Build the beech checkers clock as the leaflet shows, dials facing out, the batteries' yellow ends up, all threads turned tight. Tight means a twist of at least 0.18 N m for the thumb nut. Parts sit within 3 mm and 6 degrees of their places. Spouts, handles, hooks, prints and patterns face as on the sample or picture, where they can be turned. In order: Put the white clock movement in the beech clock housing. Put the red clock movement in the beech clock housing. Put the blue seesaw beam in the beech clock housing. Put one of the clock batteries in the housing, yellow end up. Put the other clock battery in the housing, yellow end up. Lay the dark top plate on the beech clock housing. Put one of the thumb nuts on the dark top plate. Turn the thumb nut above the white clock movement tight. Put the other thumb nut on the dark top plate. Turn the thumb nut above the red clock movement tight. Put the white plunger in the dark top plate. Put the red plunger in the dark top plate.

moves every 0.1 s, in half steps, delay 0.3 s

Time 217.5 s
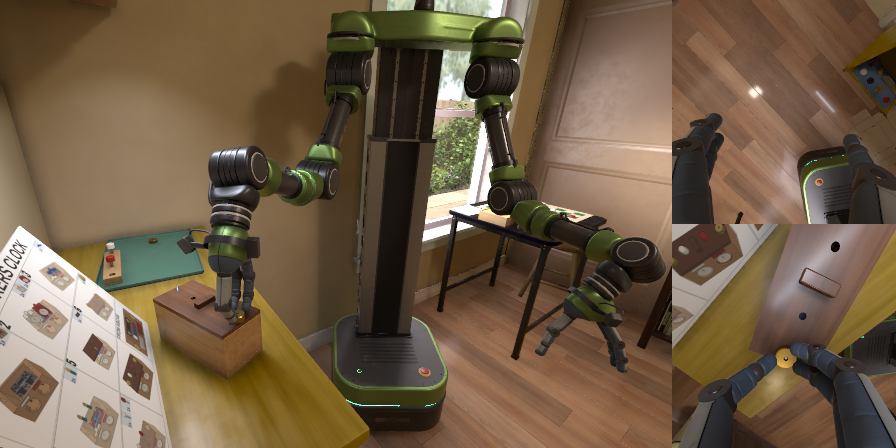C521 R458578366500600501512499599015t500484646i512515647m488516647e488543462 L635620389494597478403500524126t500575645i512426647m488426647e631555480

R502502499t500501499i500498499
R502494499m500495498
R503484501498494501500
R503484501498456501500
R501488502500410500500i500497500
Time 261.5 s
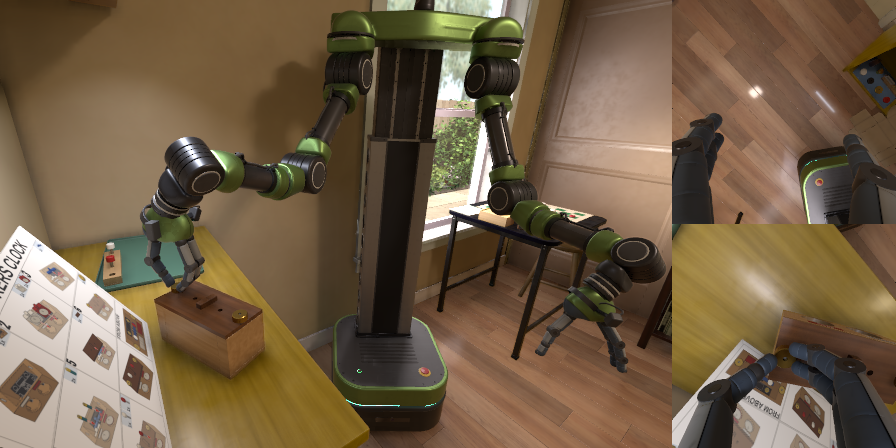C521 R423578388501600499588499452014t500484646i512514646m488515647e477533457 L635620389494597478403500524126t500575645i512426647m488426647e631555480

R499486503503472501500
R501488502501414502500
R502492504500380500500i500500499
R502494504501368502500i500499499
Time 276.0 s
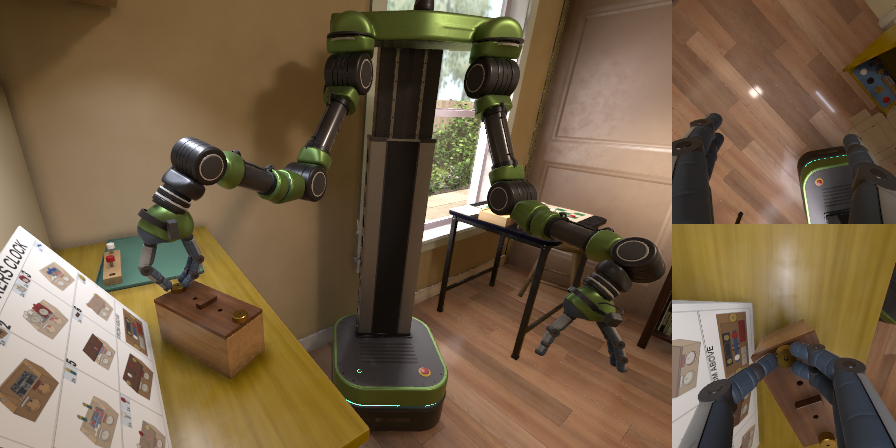C521 R423578388500600500579500562014t500484645i512515647m488515646e479546471 L635620389494597478403500524126t500575645i512426647m488426647e631555480

R499506503501640502500i500500499m500499500
R499504503501640502500
R499504503501640502500
R499502503503632501500
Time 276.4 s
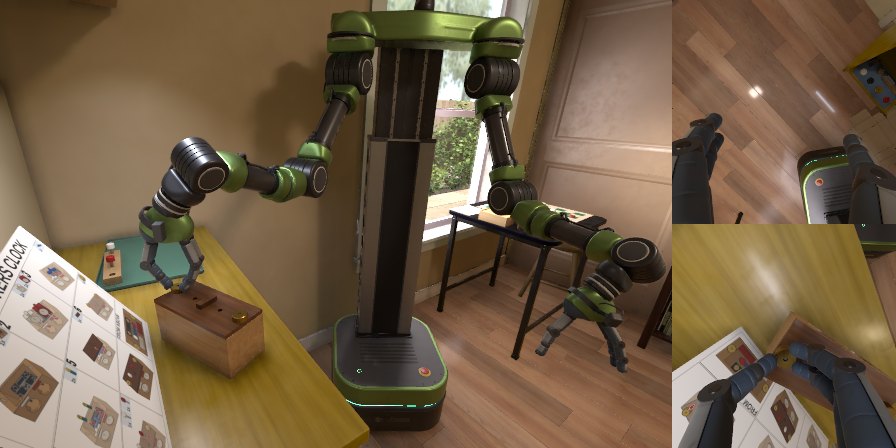C521 R423578388501600499598499481014t500484645i512515646m488515646e478539462 L635620389494597478403500524126t500575645i512426647m488426647e631555480

R500494504503594501500
R500486504503542501500i500500501m500498500
R500486504501472502500m500499500
R500490504501416502500
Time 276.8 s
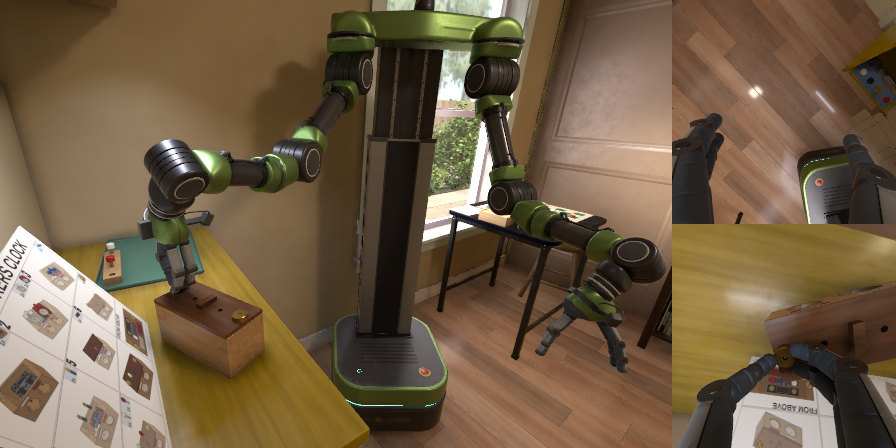C521 R423578388500600499567499426015t500484646i512515646m488515647e474526452 L635620389494597478403500524126t500575645i512426647m488426647e631555480

R502494504501380502500
R502496504501368502500
R502496504501364502500
R499498503501364502500
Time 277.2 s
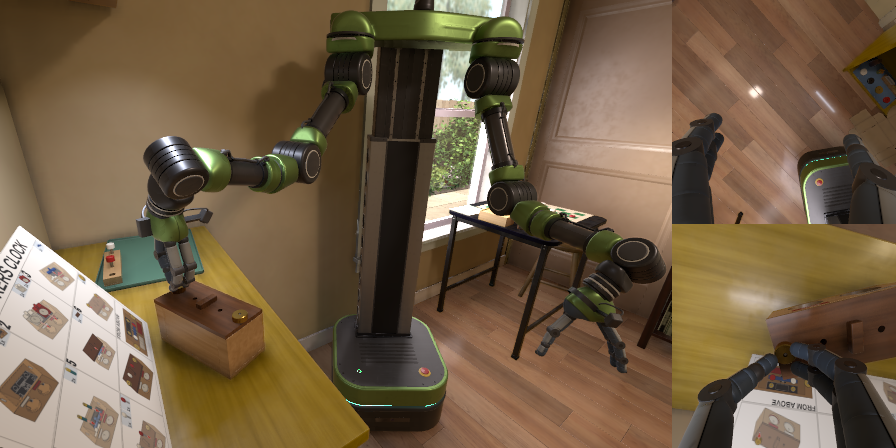C521 R423577388500600500588499453013t500484645i512515647m488514647e476533457 L635620389494597478403500524126t500575645i512426647m488426647e631556480

R499498503501364502500
R499500503499372503500
R499506503498410501500
R499514503498460501500
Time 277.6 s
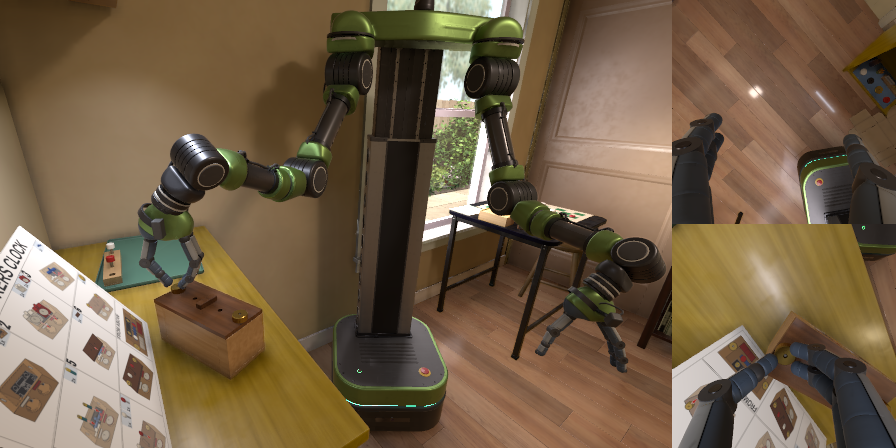C521 R423577388501600501594499534013t500484645i512515647m488514647e479543467 L635620389494597478403500524126t500575645i512426647m488426647e631556480

R499516503500530500500m500501500
R500514504502586499500
R499514503502622499500
R499506503500636500500m500500501
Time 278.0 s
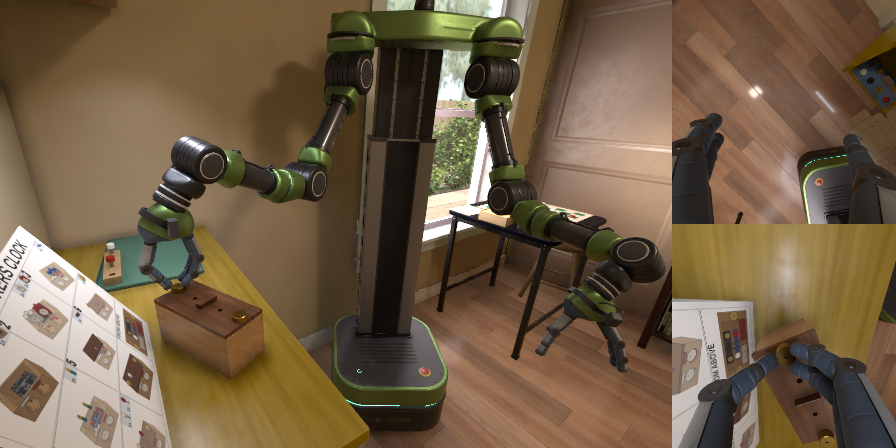C521 R423578388500600500582500557014t500484645i512515647m488515646e479545470 L635620389494597477403500524126t500575645i512426647m488426647e631555480

R500504504501640502500
R500504504501640502500t500499500
R500506504503640501500
R499504503503632501500m500498500
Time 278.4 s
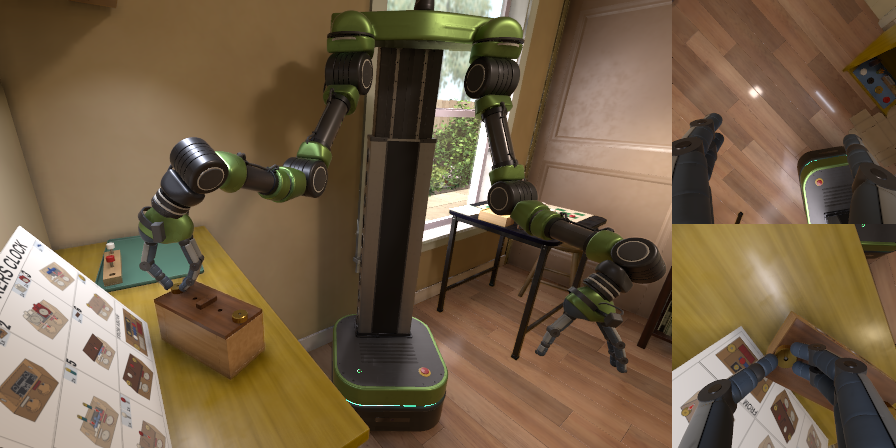C521 R423578388501600499600499492014t500485645i512516647m488516647e478539462 L635620389494597478403500524126t500575645i512426647m488426647e631555480

R498504505503594503500t500500501i500499500
R498504505503550503500
Ri500498499m500498499
hold
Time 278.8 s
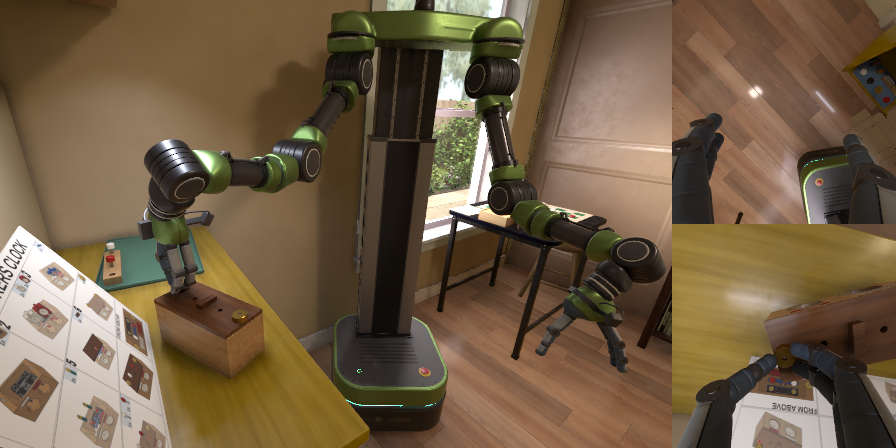C521 R423579388500600499567499426015t500484645i512516647m488516647e474526452 L635620389494597478403500524126t500575645i512426647m488426647e631555480

hold
R500494504i500497499
R500488504500494500500m500497499
R499488503500456500500
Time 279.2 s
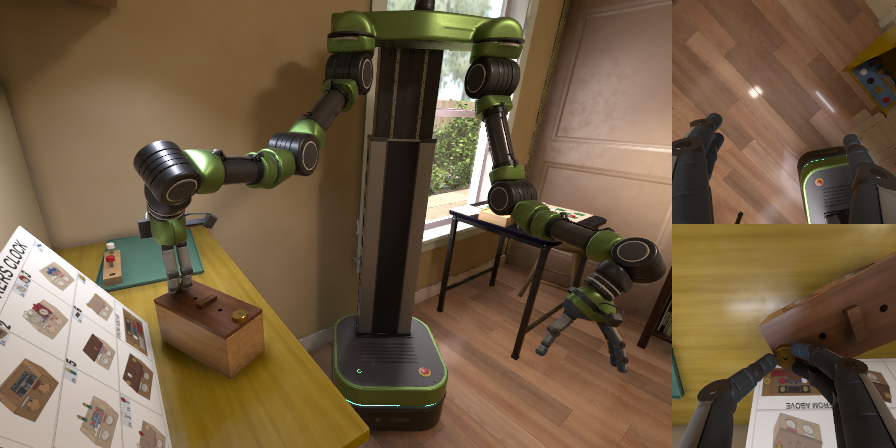C521 R423579388499600500561500421015t500484646i512516647m488516647e473524451 L635620389494597478403500524126t500575645i512426647m488426647e631555480

R499490503500412500500m500499500
R502492504500380500500m500501500
R500494504501368502500
R500496504501364502500i500498500
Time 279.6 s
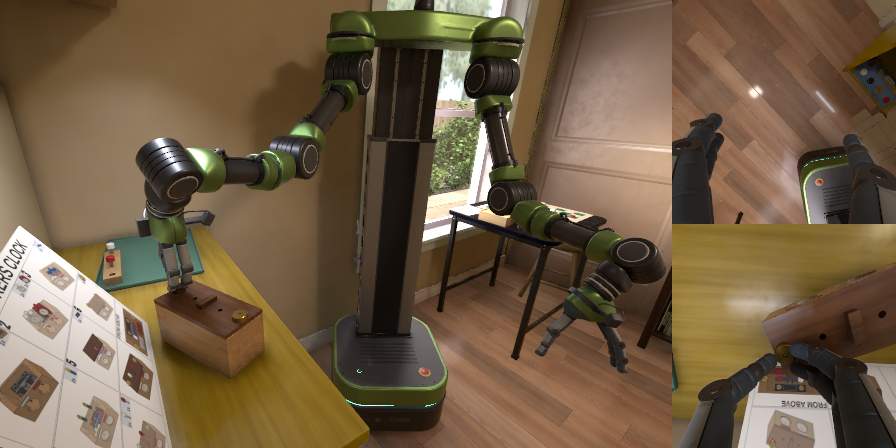C521 R423577387501600499583499445013t500484646i512515646m488513646e475529454 L635620389494597478403500524126t500575645i512426647m488426647e631556480

R499498503501364502500i500500501
R501498502499364503500i500501500
R501500502499372503500i500501500
R499506503499410503500i500501500
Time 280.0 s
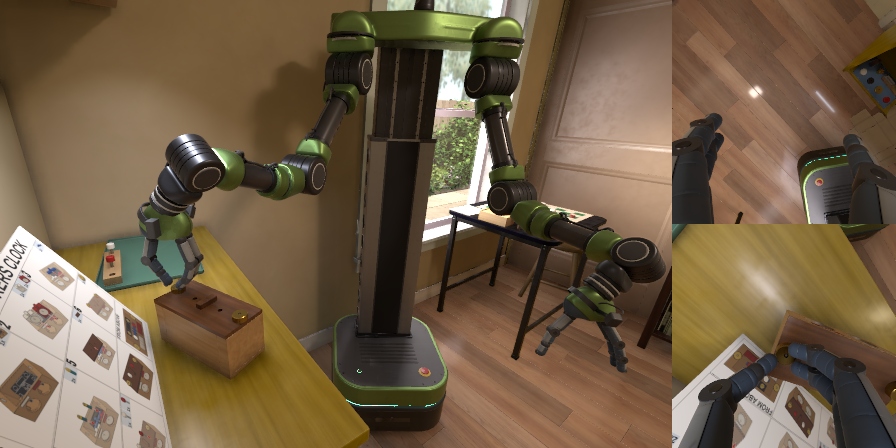C521 R423577388501600501597499524013t500484646i512513647m488514646e479541465 L635620389494597478403500524126t500575645i512426647m488426647e631556480

R499514503498460501500
R499514503500530500500
R501508502500586500500
R501506502500622500500t500500499
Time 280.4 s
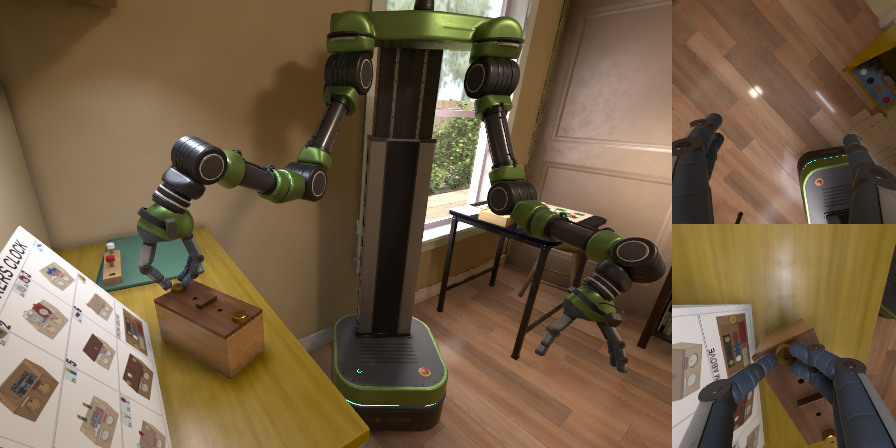C521 R423578388500600500576500565014t500484646i512514646m488515646e479546471 L635620389494597478403500524126t500575645i512426647m488426647e631555480

R499506503500636500500i500501501
R499506503501640502500
R499504503501640502500t500501500i500502501m500499501
R499504503502640504500
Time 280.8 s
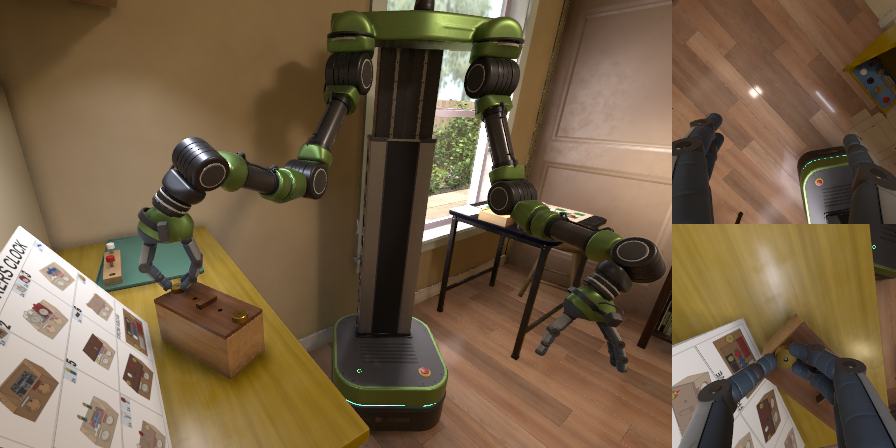C521 R423578388501600500599499512014t500484645i512514646m488515646e479541465 L635620389494597478403500524126t500575645i512426647m488426647e631555480

R499504503502632504500
R497496503503594503500
R497488503503542501500i500502501
R497486503503472501500t500502500
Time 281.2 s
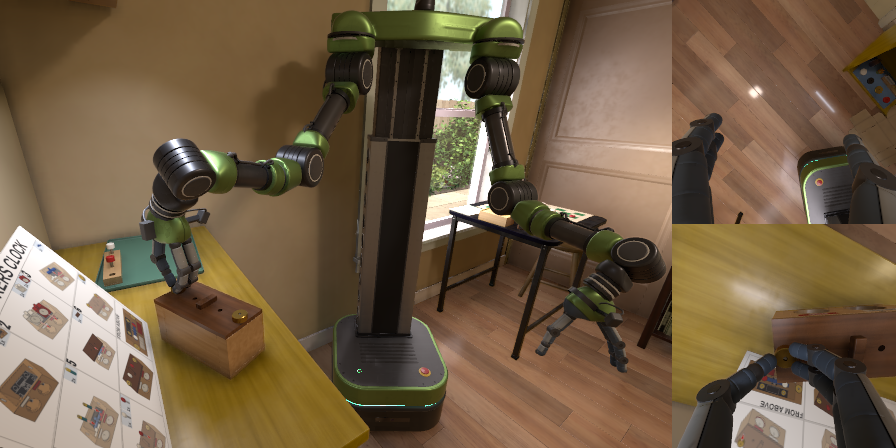C521 R423579388500600499571499430015t500483646i512515646m488515647e475529454 L635620389494597478403500524126t500575645i512426647m488426647e631555480

R499490503500416500500
R502494504500380500500i500499500
R502496506501368502500t500499500
R502496504501364502500t500499500
